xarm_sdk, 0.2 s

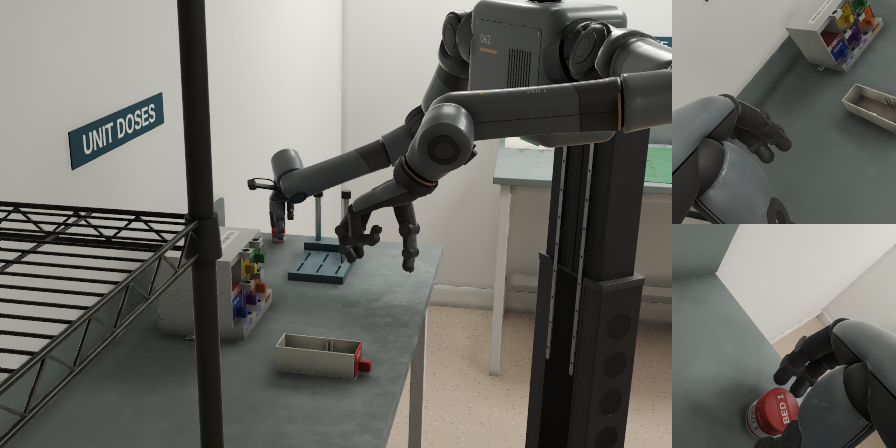R 346 -657 33, 0 1 -100, -26 -97 -1, 47, tips 17 15 123, 26 79 124, 6 79 125, -13 40 67. L 522 290 311, 0 1 -100, -58 81 1, 72, tips 17 -2 124, 28 -91 125, 6 -91 124, -13 -40 66. Base. Camera 1075 1403 771, -38 -87 -31, -92 40 0
right.set_servo_cartesian([345.6, -657.4, 33.0, -179.3, 0.3, -15.0])
right.set_gripper_position(418)
right.move_thumb(17.0, 14.9, 123.2)
right.move_index(26.4, 78.7, 124.5)
right.move_middle(5.6, 78.5, 124.8)
right.move_ring(-13.1, 40.2, 66.6)
left.set_servo_cartesian([521.6, 289.7, 310.5, 179.7, 0.4, -144.6])
left.set_gripper_position(639)
left.move_thumb(16.7, -2.3, 123.8)
left.move_index(27.6, -90.8, 125.0)
left.move_middle(5.6, -91.1, 124.1)
left.move_ring(-13.1, -40.1, 66.4)
base.move(0.0, 0.0, 0.0)

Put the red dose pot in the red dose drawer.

right.set_servo_cartesian([345.7, -657.5, 32.9, -179.3, 0.3, -15.0])
right.set_gripper_position(331)
right.move_thumb(17.0, 19.9, 123.2)
right.move_index(26.5, 73.7, 124.5)
right.move_middle(5.6, 73.5, 124.8)
right.move_ring(-13.1, 40.2, 66.1)
left.set_servo_cartesian([521.7, 289.7, 310.5, 179.7, 0.4, -144.6])
left.set_gripper_position(640)
left.move_thumb(16.7, -2.4, 123.8)
left.move_index(27.8, -91.2, 125.0)
left.move_middle(5.6, -91.2, 124.0)
left.move_ring(-13.2, -40.2, 66.1)
